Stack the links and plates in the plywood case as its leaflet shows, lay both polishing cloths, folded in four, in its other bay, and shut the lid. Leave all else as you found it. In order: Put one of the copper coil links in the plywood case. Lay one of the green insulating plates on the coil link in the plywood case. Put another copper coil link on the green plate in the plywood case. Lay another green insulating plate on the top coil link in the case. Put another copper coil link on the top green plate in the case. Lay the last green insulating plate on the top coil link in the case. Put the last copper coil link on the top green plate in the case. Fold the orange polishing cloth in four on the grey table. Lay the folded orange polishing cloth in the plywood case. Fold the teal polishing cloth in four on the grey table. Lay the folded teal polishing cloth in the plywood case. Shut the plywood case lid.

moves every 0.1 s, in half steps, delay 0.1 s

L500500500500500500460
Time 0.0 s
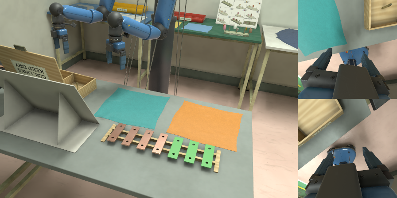C530 R379636610500600500429500570094e432592668 L465632557500600500429500570094e521598608

R494498509 L497508492500496500500
R485496524 L493518476500492500500
R472494545 L487534456500484500500
R459492564 L480550435500478500500
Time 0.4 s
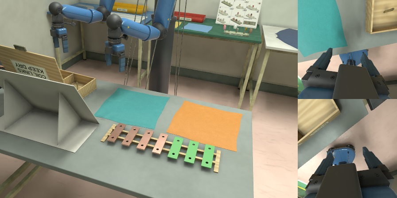C530 R376635614500600500429500570094e432592670 L464635553500600500425500567085e520598607

R452492571 L477558427500474500500
R451492572 L477560424500474500500
R461492562 L481550436497478500500
R472494545 L486534455497484500500
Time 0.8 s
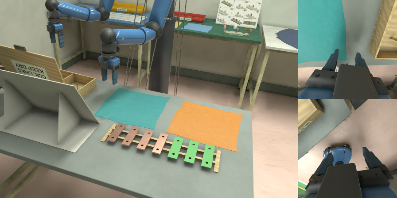C530 R367634628500600499429500570094e430593675 L459647539500600501415500553054e513594597

R486496526 L493518476499490501500
R496498510 L499506490
hold
hold
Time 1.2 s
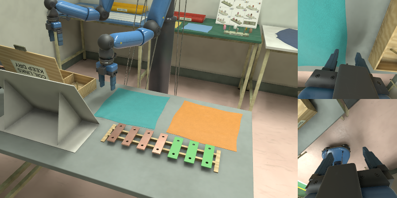C530 R363633635500600500429500570094e429593677 L457652532500600500411500546054e510592592

hold
B501501500
B505504502
B510508504
B515511506
